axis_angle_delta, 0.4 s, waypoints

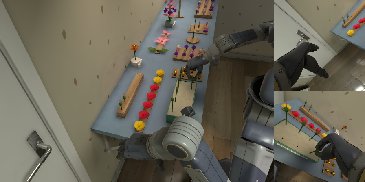R 404 -174 148, 0 0 -100, 97 25 0, 7, tips 14 35 125, 24 57 126, 6 57 125, -10 40 65, -22 39 58. L 334 421 303, 0 0 -100, -100 0 0, 96, tips 15 12 123, 21 -106 124, 4 -106 125, -13 -107 122, -28 -104 102. Base. Camera 148 676 872, 43 -59 -69, -84 -54 -6

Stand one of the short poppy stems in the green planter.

right position: -0.1 -0.1 -0.7; rotation: -0.71 0.69 -0.14 0.2; gripper: 0.0; thumb: 0.1 0.2 0.0; index: 0.0 -0.2 -0.1; middle: 0.0 -0.1 0.0; ring: 0.0 0.0 0.0; little: 0.0 0.0 0.0
left position: 0.0 0.1 0.0; rotation: 0.26 -0.97 0.01 0.1
